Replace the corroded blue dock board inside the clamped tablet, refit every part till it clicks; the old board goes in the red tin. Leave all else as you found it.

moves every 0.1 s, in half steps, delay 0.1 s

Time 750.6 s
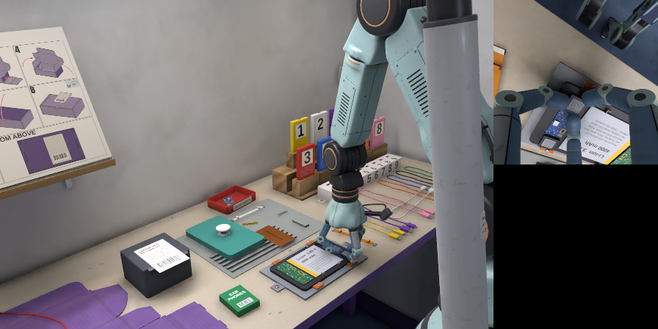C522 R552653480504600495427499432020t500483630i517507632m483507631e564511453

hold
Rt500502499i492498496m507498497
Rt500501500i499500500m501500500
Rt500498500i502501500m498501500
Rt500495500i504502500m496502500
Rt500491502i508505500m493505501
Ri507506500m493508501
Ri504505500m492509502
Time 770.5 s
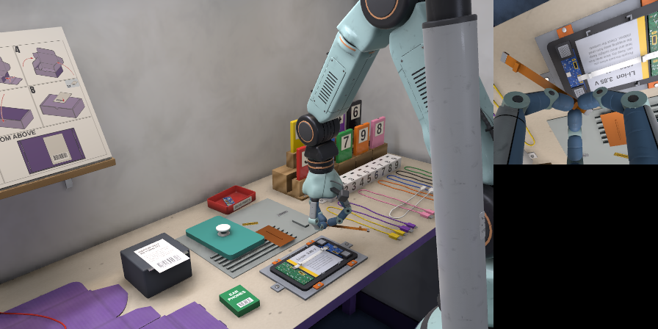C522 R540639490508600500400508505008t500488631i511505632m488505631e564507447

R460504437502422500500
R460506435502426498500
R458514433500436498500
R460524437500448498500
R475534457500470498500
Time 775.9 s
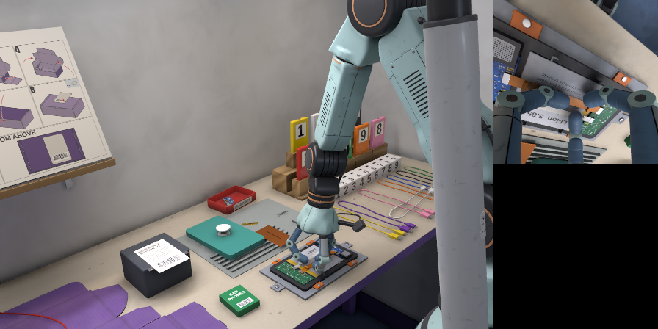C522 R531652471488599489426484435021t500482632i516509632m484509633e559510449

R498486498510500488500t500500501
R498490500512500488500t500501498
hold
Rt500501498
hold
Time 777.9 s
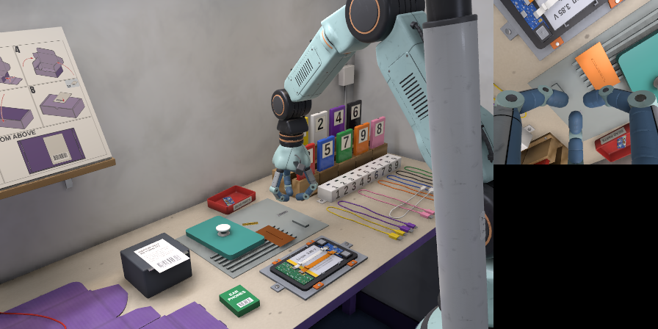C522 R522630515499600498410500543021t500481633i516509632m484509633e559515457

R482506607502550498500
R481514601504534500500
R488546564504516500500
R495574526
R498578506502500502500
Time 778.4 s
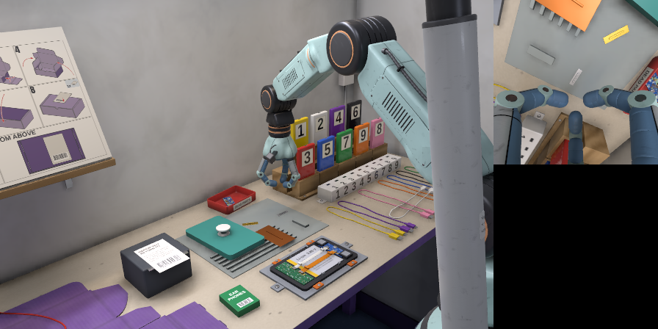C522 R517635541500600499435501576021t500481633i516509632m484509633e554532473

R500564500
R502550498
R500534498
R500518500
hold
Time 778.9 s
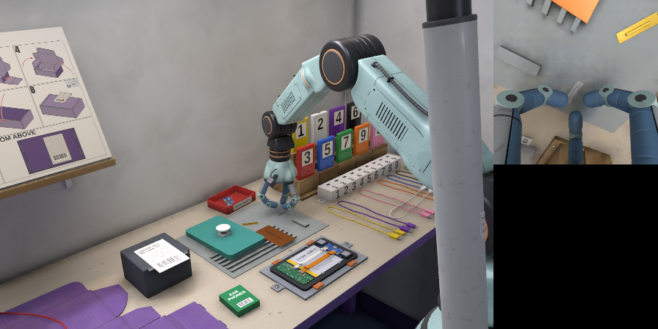C522 R517651542499600500435500576021t500481633i516509632m484509633e551540478

R500500500
hold
hold
R500508500500502500500
R500516500500504500500
R500520500500504500500
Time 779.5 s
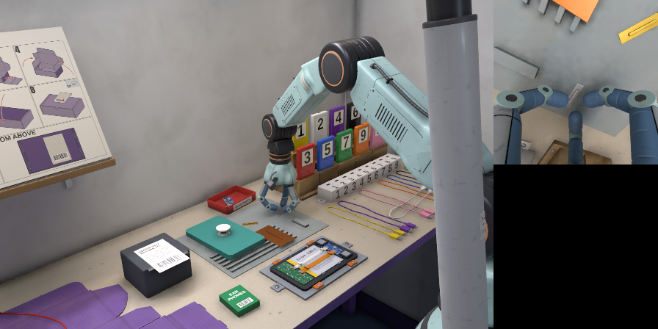C522 R517653542499600500435499576021t500481633i516509632m484509633e551540478

R500516500500504500500
R500510500
R500506500
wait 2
Rt500505500i496498500m505498500
hold
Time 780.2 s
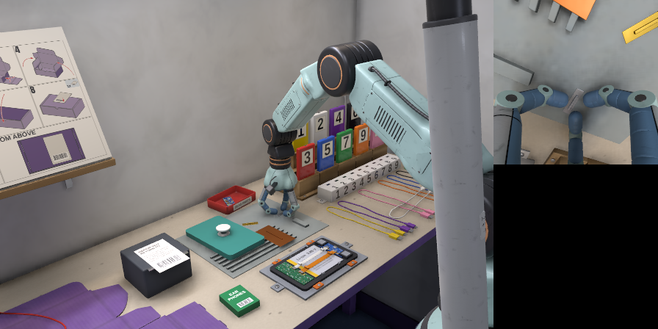C522 R517656542499600500437499578021t500481632i516509632m484509633e550542479

Ri496498500
Rt500500499i499499499m501499499
Rt500502498i496498497m504497497
Rt500503498i496497497
hold
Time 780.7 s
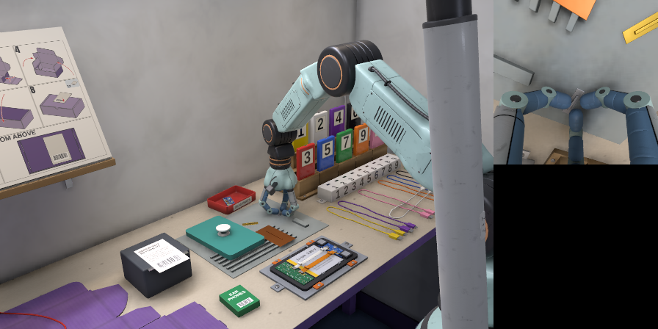C522 R517656542499600500437499578013t500485632i512507632m488507632e550542479

hold
Ri499499500
R500502500t500503499
Rm501496499
hold
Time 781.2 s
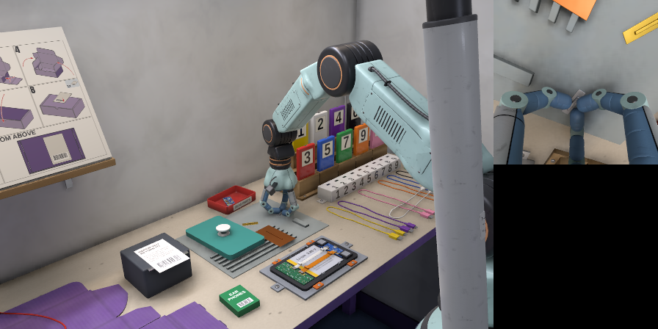C522 R517656542499600500437499578008t500486632i509505630m491508631e550542479

hold
R500498500m500496500
R500494500i501500500m499496500
R500482500
R500468500i501500501
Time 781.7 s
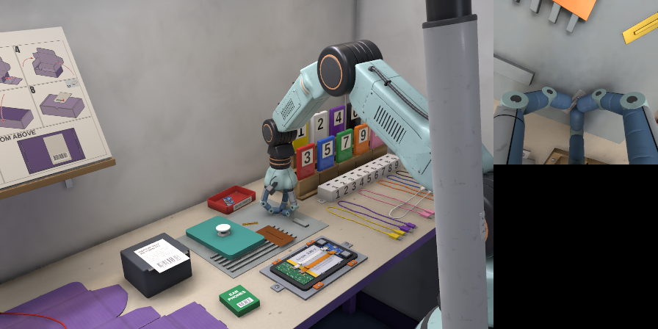C522 R517655542499600500437500578008t500486633i509505630m490507632e551542479

R500450500
R500432500t500502498m499497499
R500414500
R504406492500502498500
R521434455498514498500
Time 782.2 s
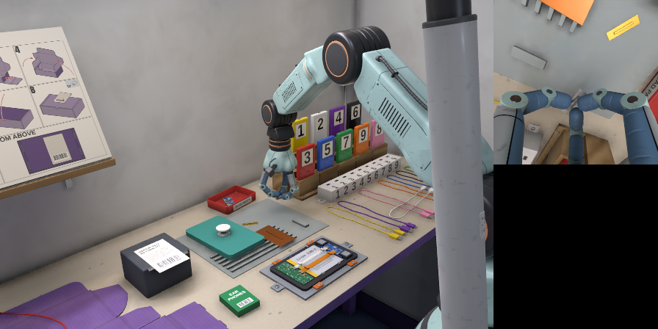C522 R517640542499600500437499578009t500485633i509506631m490507632e553534475

R539472419498528500500m499498500
R547492402500548500500
R547498402500566500500
R545500408498576500500
R541500417498578500500
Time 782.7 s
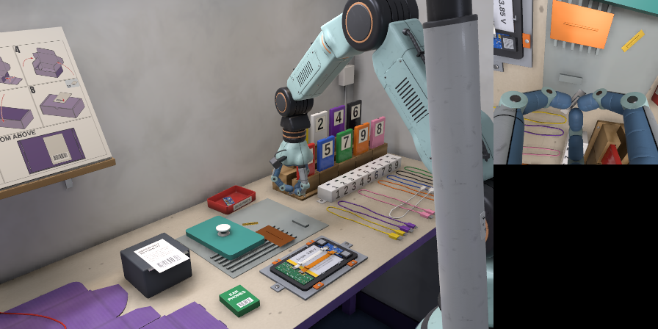C522 R527631522499600501468499595010t500485632i509506631m489507632e560516460

R539500419498578498500
R539504419498580498500
R539516419500580500500
R539530421500576500500
R532546433498562500500
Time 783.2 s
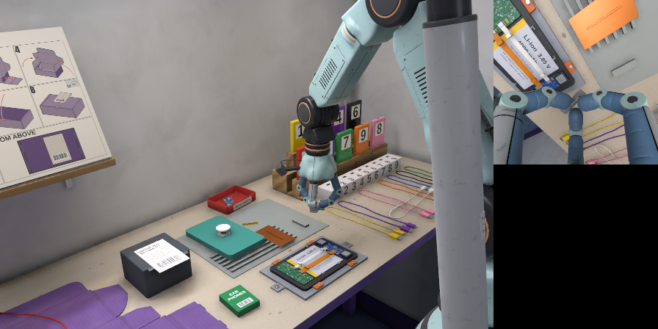C522 R538632499500600501541499591010t500485632i509506631m489507632e567506447

R524560447498550500500
R515562469500532500500
R508554486500518500500
R504538494
R502526498
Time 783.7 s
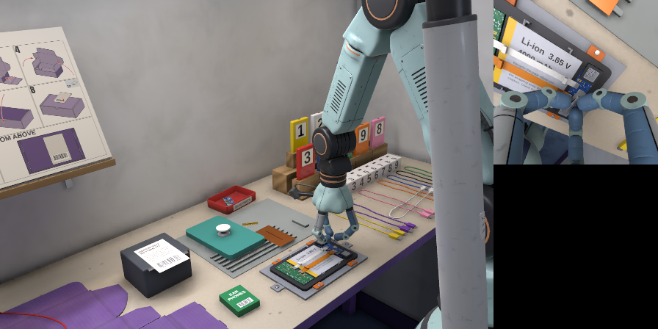C522 R544647487500600500574500568010t500485632i509506631m489507632e564508450

R500514498500500500500
hold
R500500500i500499499m500499500
hold
R500500500500498500500
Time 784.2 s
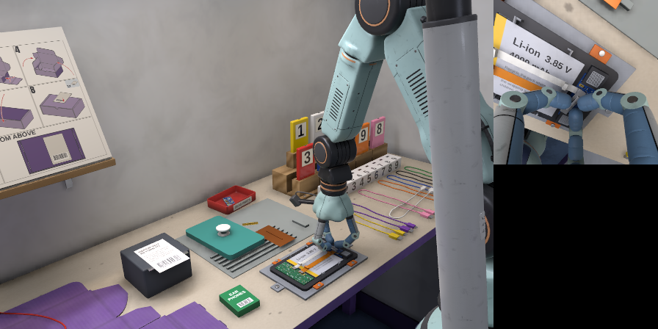C522 R545651487500600500574500567010t500485632i509506631m489507632e563510452

R500504502500484500500
R500508502500472500500
R500508500500480500500
R500508500500492500500t500502500i500500501m502499499
R502512500
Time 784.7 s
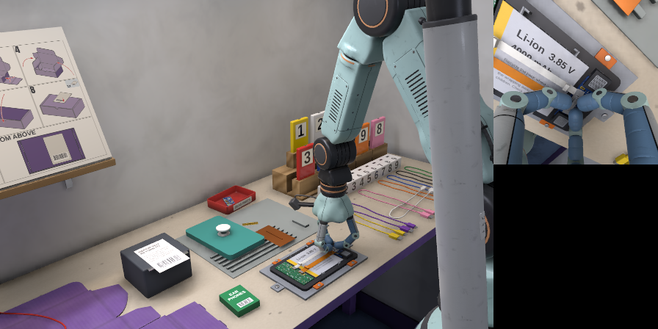C522 R544652487500600500565500576009t500486632i510505630m489506632e562511453

R502516500
R502518500
R502518500
R502510500500500498500
R502502500
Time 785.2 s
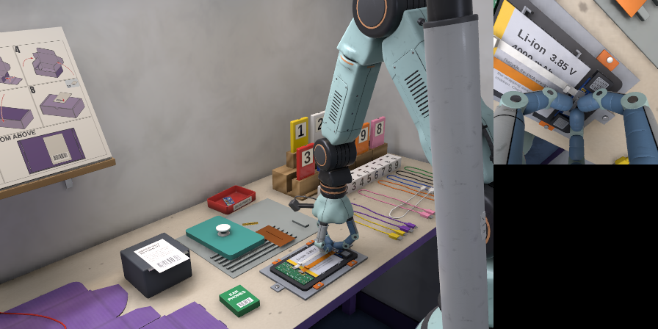C522 R544652487499600500564501577008t500487630i509506630m490507631e562511454

R502502500
hold
Rt500501500
hold
Ri501500500
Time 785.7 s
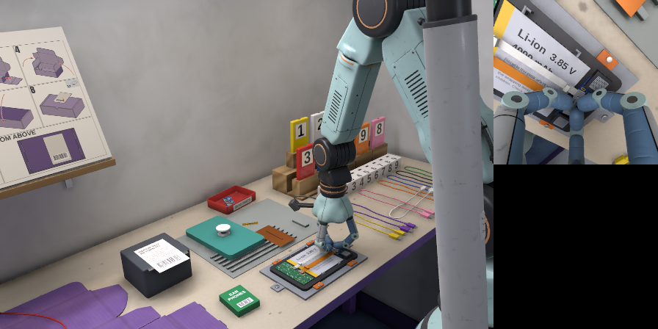C522 R544652487500600500564500577008t500487631i509506631m490507632e562511453

Rt500499501i503501501m498499500
Rt500495501i506503501m495502500
Rt500493501i508504502m492503501
Rt500492502i508504502m492504501
Rt500492503i507504502m495502501
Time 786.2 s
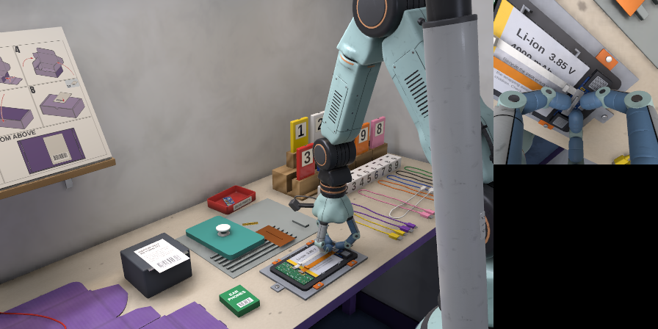C522 R545652487500600500564500577016t500484630i514508631m485509632e562511454

Rt500493503i503502501m498501500
Rt500493503
R500502498t500493504
R502500498t500493504
R502498498t500493505
R500494498t500493504
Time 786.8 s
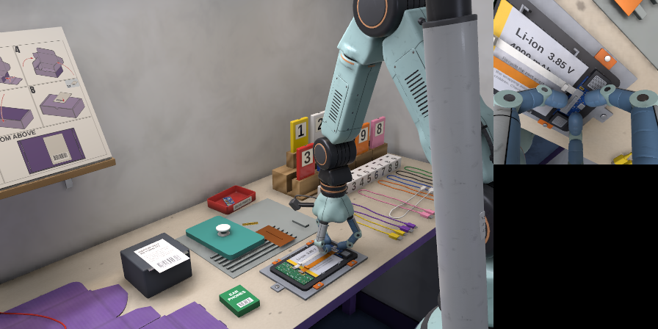C522 R545652488500600500564500577025t500480631i518510633m482510633e562511453

R498490496500502500500
R490494486494516506500t500494503
R481500481490528510500t500499501
R488508488492522506500t500504499
R496514496t500505498
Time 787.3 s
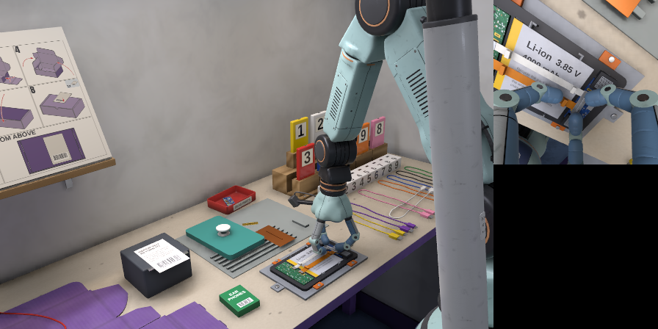C522 R542651485495600496573506568029t500474635i518510633m482510633e563510453

R500518500t500504498
R500520500i500500501
R498512498
R498502498i499501503m501501503
R498492498m501501503
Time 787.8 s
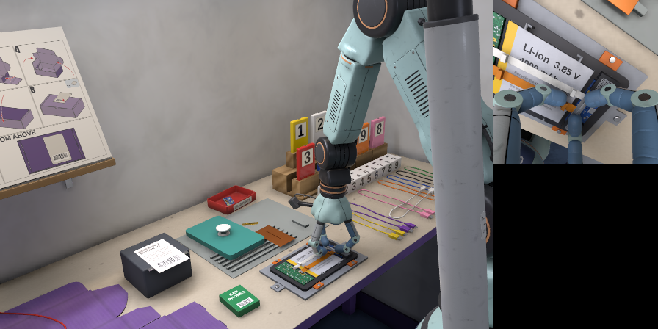C522 R542652485495600496574506567026t500479633i518510631m482510631e562511454

R500486500500500500500i499501503m501501503
R508484508504500496500i500500501
R517486515510500490500i500500499m501500500
R512492512m500499499
hold
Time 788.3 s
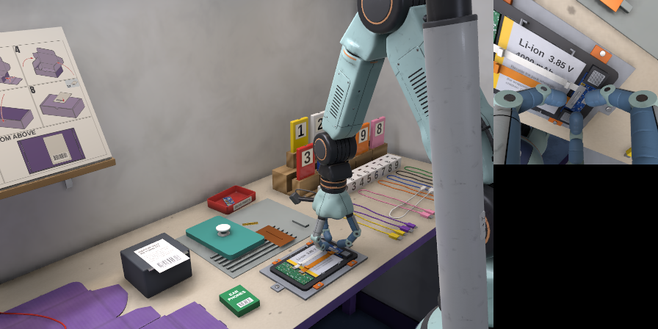C522 R544649487499600500574501567025t500479633i518511633m483511634e563509451

hold
hold
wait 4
R494492504t500501500i499499500m501500500
R484482513500498500500
R471482525500492500500
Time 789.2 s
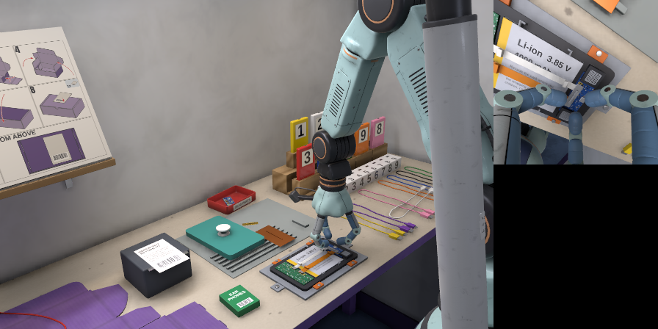C522 R544647487500600500574500567024t500480633i517510632m483510633e564509451

R457486537500486500500
R442490550500474500500
R432494558500464500500
R426498565500452500500
R426500565500444500500
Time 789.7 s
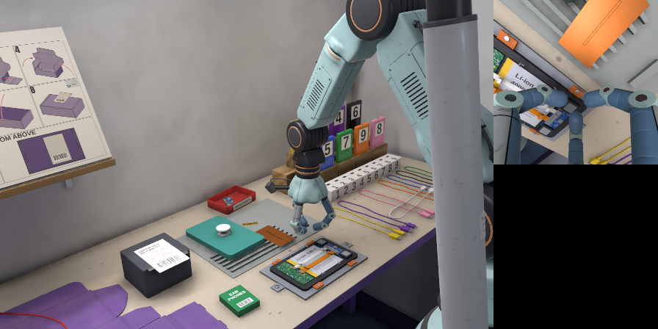C522 R529644500500600500557500582023t500480633i517510632m483510633e559513454

R426500565500442502500
R426500565500442502500
R424502565502442502500
R426504565502448502500
R432508558500460500500
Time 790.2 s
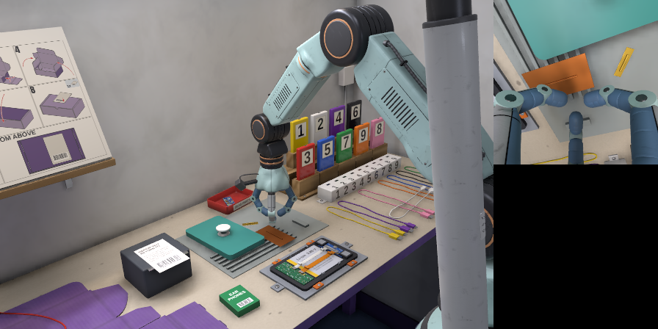C522 R508644517500600500506500600023t500480633i517510632m483510633e550525463

R440512552500470500500
R453518540502482502500
R465524529502490502500
R481526517
R492524508500498500500
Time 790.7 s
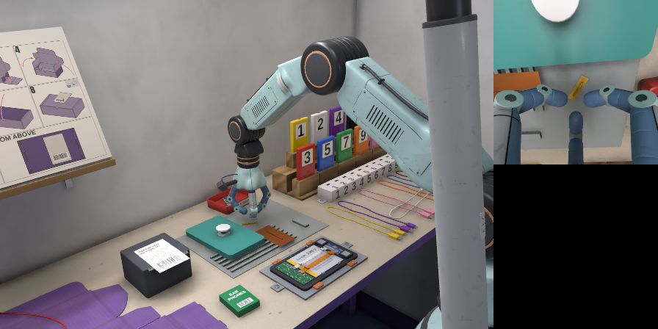C522 R495649528500600500485500599023t500480633i517510632m483510633e541539471

R500514502
R500506500
hold
R500500500
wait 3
R500498502
hold
